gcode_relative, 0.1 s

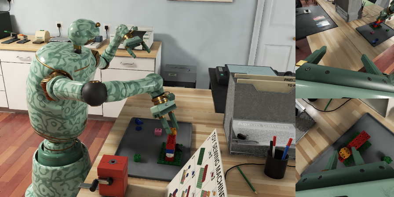R 649 -274 110, 45 -28 -85, -54 -84 -1, 42. L 415 378 263, 68 -48 -56, -64 -76 -11, 110. Base. Camera 676 -1387 720, -11 91 -39, 99 13 2

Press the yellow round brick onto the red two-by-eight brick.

T1 G91 G1 X-0.2 Y-0.8 Z1.5
